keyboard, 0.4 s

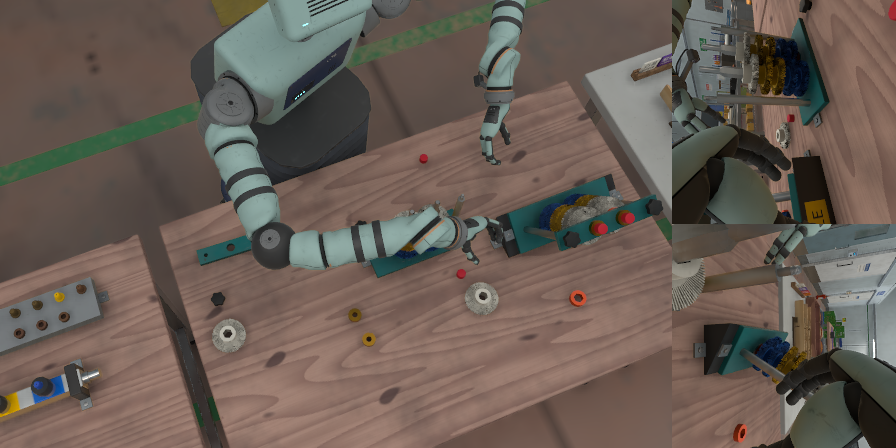R 290 1350 513, 47 81 -35, 67 -6 74, 51, tips 13 8 105, 18 71 106, 3 71 105. L 359 1413 778, 46 81 -37, 55 6 83, 51, tips 13 -8 105, 18 -72 105, 3 -71 105. Base. Camera 1525, -1 92 39, 100 1 0

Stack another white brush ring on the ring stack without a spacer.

R> d13 f82 s42 q8
